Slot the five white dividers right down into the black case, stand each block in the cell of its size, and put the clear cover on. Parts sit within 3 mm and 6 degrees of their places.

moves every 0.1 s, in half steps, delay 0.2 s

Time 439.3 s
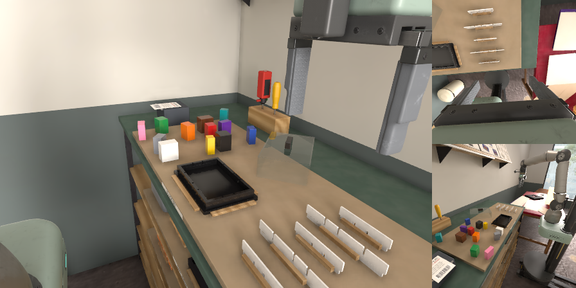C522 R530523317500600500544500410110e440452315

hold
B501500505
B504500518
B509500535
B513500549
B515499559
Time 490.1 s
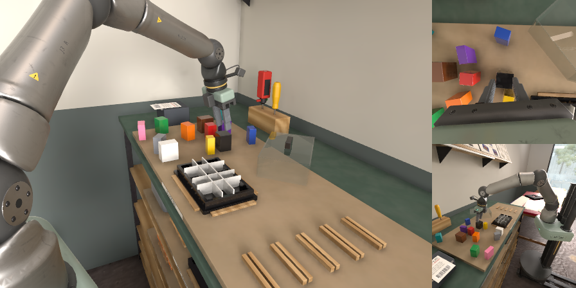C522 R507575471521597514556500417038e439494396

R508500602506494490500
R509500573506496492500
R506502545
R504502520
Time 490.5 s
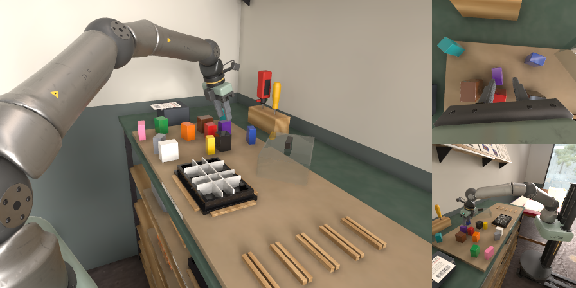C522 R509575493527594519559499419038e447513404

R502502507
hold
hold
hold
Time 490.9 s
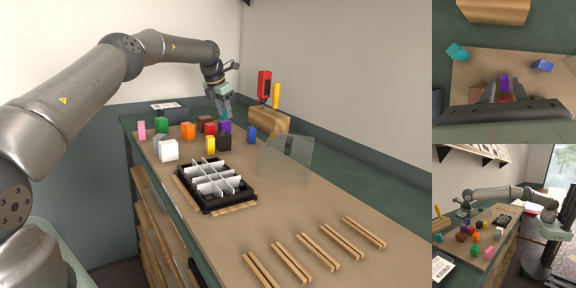C522 R509575496527594520559500419038e449516405

R500516497
R498534496
R497538497
R497534500
R500522500
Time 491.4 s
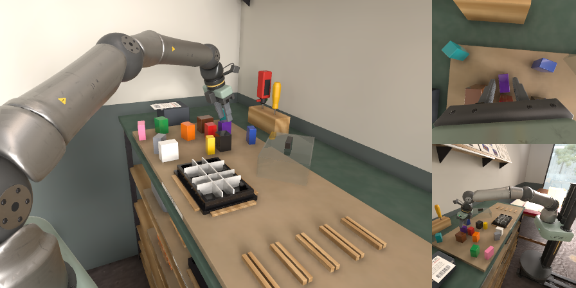C522 R509579495527594520559500419038e448516405

R502508501501500498462
R500502500
hold
hold
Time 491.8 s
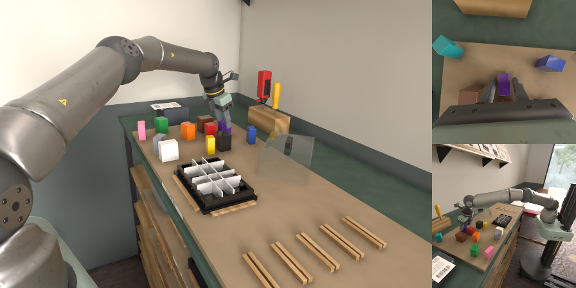C522 R509584495528594521559500419024e447517406

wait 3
R500492500
R501476498
R501446498
R500426494500498500500
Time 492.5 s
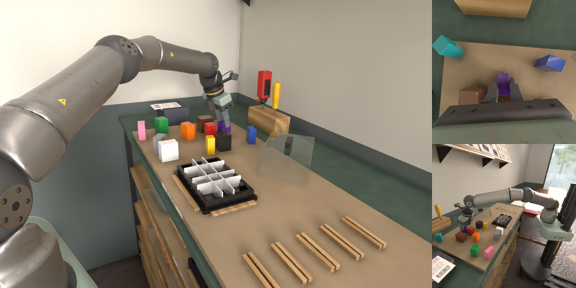C522 R509583495528594520559500419023e447516406

R500430476500490500500
R499444452500482500500
R498468425500472500500e462400455
R497490408499464502500
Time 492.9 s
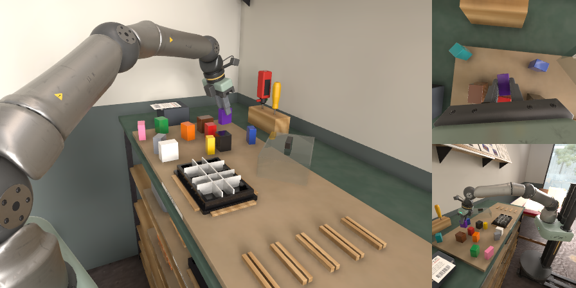C522 R509569491527594522563500423023e445503401

R496498394497458500500
R495500385497456500500
R494500381499454502500
R496500381499454502500
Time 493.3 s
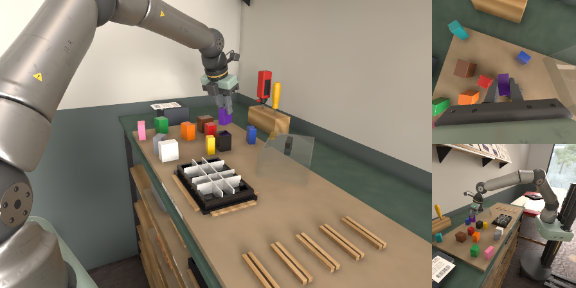C522 R508566473521594528580500440023e441486390

R496500381500454500500
R496500381498454499500
R496500381497454500500e521458420
R495500383499454502500e517466428
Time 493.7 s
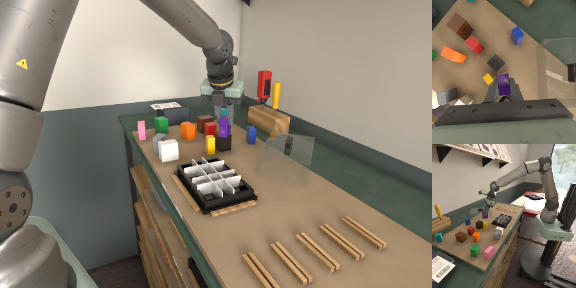C522 R507566447510594534596500472023e447468369

R496500381499454502500
R498500380499454502500
R495502383499456502500
R497502387499458502500
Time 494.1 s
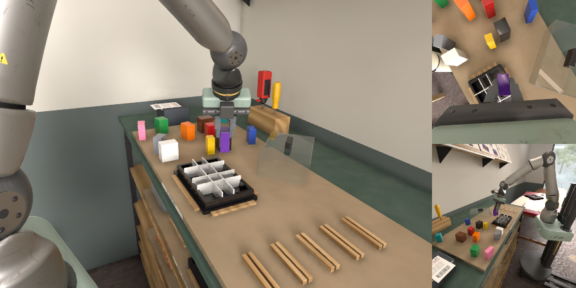C522 R506566420498594535600499507023e451459352

R499512409499466502500
R501526438497476500500
R500530466497486500500
R502524486500494500500
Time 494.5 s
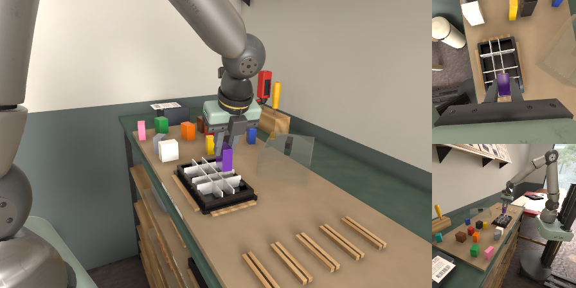C522 R505568395486594532592500539023e453456340

R501514496
R500506500
hold
hold
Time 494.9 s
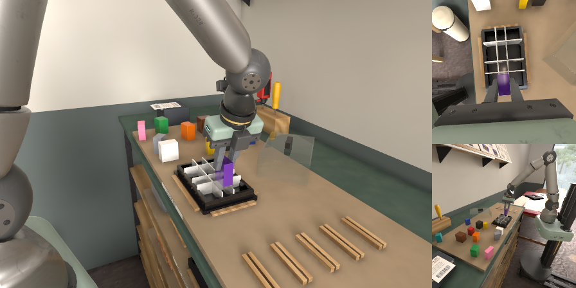C522 R505573392485594531590500544023e455457341

R500502500
R500504500
R500510500499502502500
R500514500
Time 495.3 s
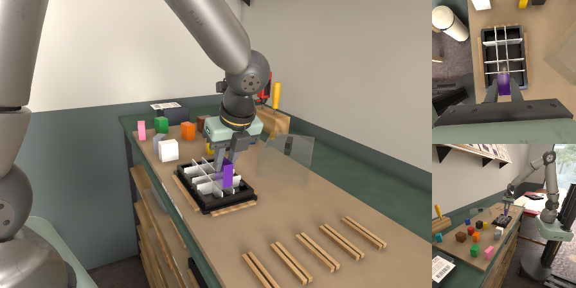C522 R505573392485594531590500544023e455457341

R500516500
R499518502
R499524502
R500528500
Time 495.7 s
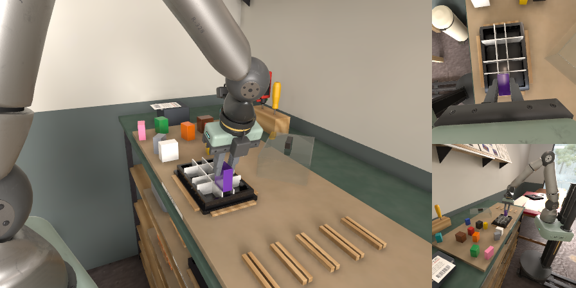C522 R505577392485594531590501543023e457458344

R501522498
R500514500
R500506500
R500502500
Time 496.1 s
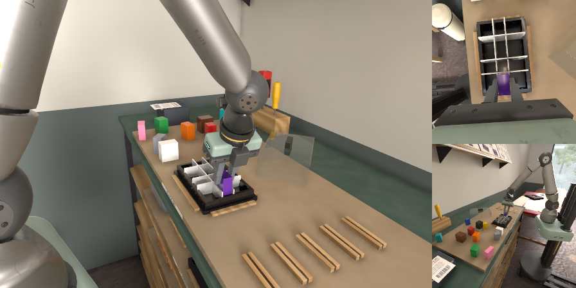C522 R505582392485594531590501543023e460460346

hold
hold
R500500500500500500510
R500500500500500500509
hold
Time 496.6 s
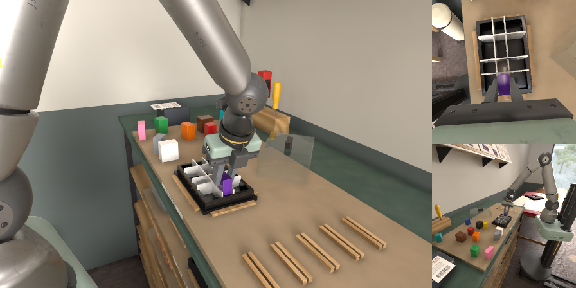C522 R505582392485594531590501543023e460460346

hold
R500494500
R500484500
R499470502500500500526
R497456503
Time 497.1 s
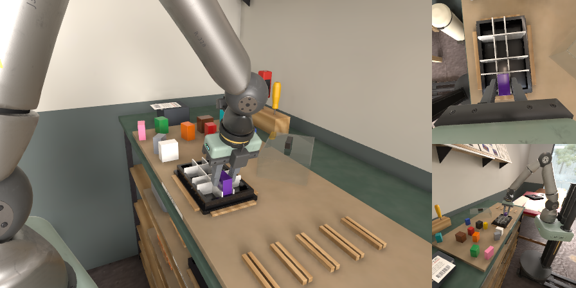C522 R505581392485594531590501543032e459459345

R494460516499506502500
R487480539495516503500
R483496567489526504500e483508535
R474500589485534505500e480514554
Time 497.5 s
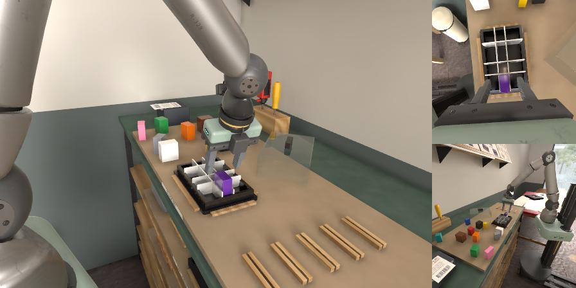C522 R504574394485594531591501541058e455457342

R468502602485540505500e479518561
R467502606485542505500e478522566
R467500606486542504500e476528569
R466500608486544504500e470534572
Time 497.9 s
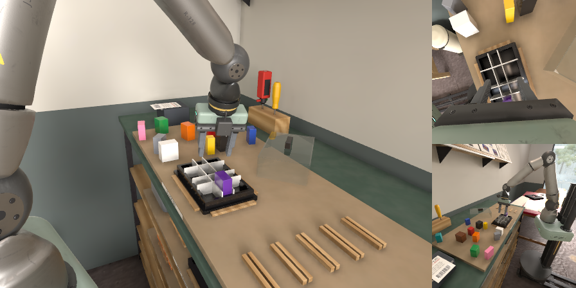C522 R499573412488596524598508517058e451460353

R466502608486544504500e469540573
R466502608487544502500e468546575
R467502606489544501500e468552575
R467502606489544501500e469560573
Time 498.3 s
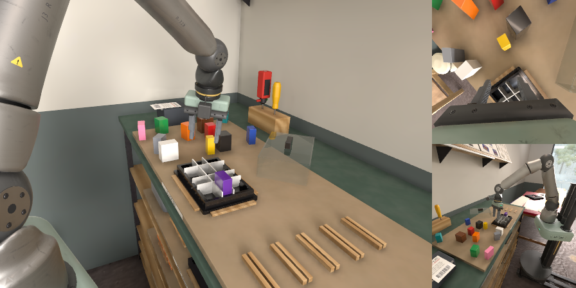C522 R490573439492599515597511478058e443470374

R467502606487544500500
R467500606489544498500
R468500605490542497500
R470500600491542498500
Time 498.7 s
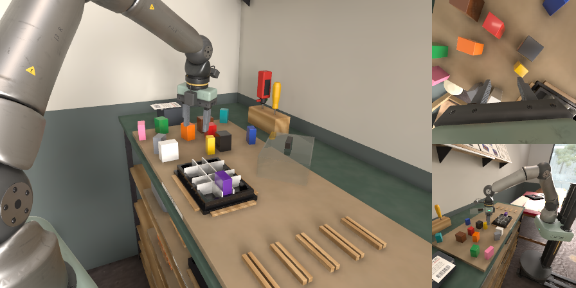C522 R484574460496600508586508450058e438482386

R475502584494536498500
R483504559497524497500
R491508535498514499500
R497514516
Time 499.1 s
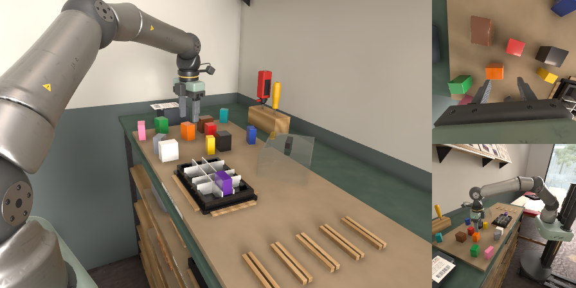C522 R477574482499600501567501426058e438501400

R500512503500502500500
R500506500
hold
hold
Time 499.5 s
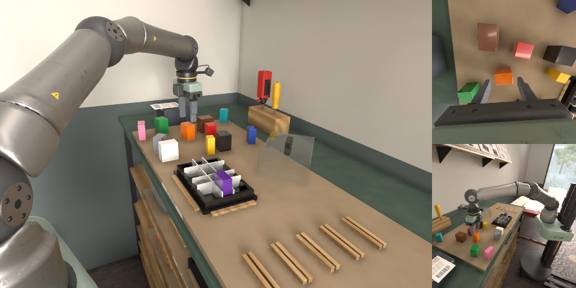C522 R476576486500600500562500421058e440509404

hold
R500516500
R498532499500498500500
R498536499
R500530500
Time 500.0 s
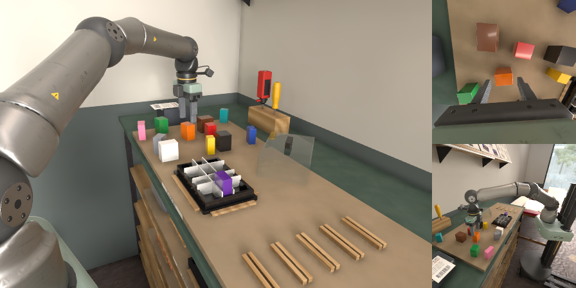C522 R476579486500600500562500421058e440509404

R500520500
R500508500502500501460
R500502500500500500460
R500502500500500500460
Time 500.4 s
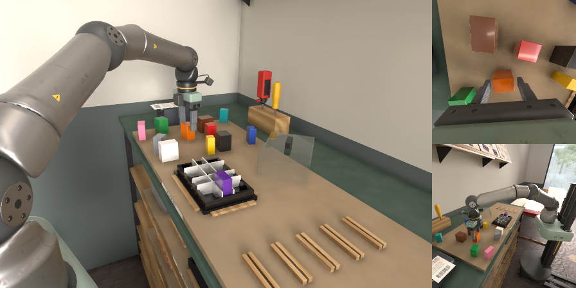C522 R476584486500600500563500422058e440510404

R500502500500500500490
R500502500500500500490
R500502500500500500490
hold
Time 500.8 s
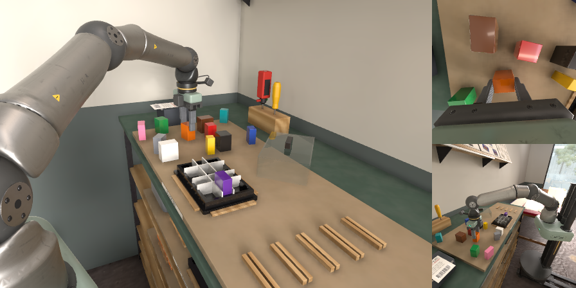C522 R476584486500600500563500422043e440511404

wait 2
R502490491
R504474480500502500500
R510444451500504500500e474434469
R518422421500504500500e469404450
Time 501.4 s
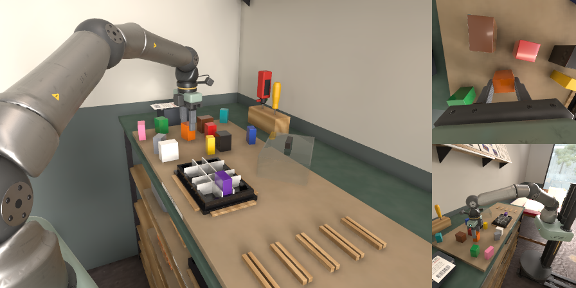C522 R476582484500600500562500422043e439507403

R523418399500506500500
R528434384498508499500
R527462379498508499500
R529484377497508500500
